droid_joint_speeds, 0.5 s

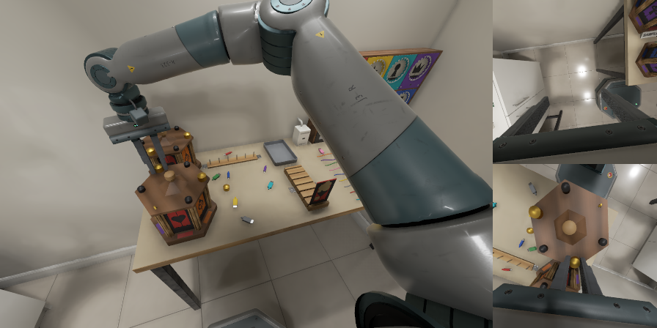R joints 117 -2 -109 81 -59 76 61, 569 126 173, 0 0 -100, -25 97 0, 24. L joints -7 118 19 101 119 -94 18, 457 536 295, 0 0 -100, 0 -100 0, 128. Torso joints 595. Base. Head -16 42. Camera 134 -20 527, 71 -21 -67, -27 -96 0

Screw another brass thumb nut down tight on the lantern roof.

[0.22, -0.11, -0.33, 0.00, 0.37, -0.25, 1.83, 1.00, 0.00, 0.00, 0.00, 0.00, 0.00, 0.00, 0.00, 0.00, 0.000, 0.000, 0.000, 0.000, 0.00, 0.00]
